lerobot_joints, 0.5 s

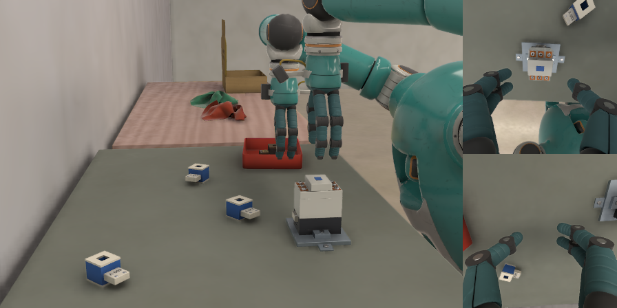R joints 142 44 -77 102 114 -90 -3, 419 26 953, 1 3 -100, -5 100 3, 51, tips 0 -35 145, 12 34 147, -12 34 147. L joints 14 134 47 114 -45 91 -34, 380 237 1015, 0 1 -100, 5 -100 -1, 84, tips 0 51 145, 12 -50 147, -12 -50 147. Torso joints 324. Base. Camera 543 1149 1237, -1 -97 -26, -100 2 -1
{"right_j1.pos": 141.8, "right_j2.pos": 44.4, "right_j3.pos": -77.4, "right_j4.pos": 102.3, "right_j5.pos": 114.2, "right_j6.pos": -90.4, "right_j7.pos": -2.8, "right_grip.pos": 41, "right_thumb_x.pos": 0.0, "right_thumb_y.pos": -34.8, "right_thumb_z.pos": 145.0, "right_index_x.pos": 11.5, "right_index_y.pos": 33.5, "right_index_z.pos": 146.9, "right_middle_x.pos": -11.5, "right_middle_y.pos": 33.7, "right_middle_z.pos": 147.0, "left_j1.pos": 13.8, "left_j2.pos": 134.4, "left_j3.pos": 46.9, "left_j4.pos": 113.6, "left_j5.pos": -45.3, "left_j6.pos": 91.2, "left_j7.pos": -34.4, "left_grip.pos": 66, "left_thumb_x.pos": 0.0, "left_thumb_y.pos": 51.1, "left_thumb_z.pos": 145.4, "left_index_x.pos": 11.5, "left_index_y.pos": -49.7, "left_index_z.pos": 146.7, "left_middle_x.pos": -11.5, "left_middle_y.pos": -49.7, "left_middle_z.pos": 146.9, "t1.pos": 323.8, "forward.pos": 0.0, "left.pos": 0.0, "turn_left.pos": 0.0}

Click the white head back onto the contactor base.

{"done": true}
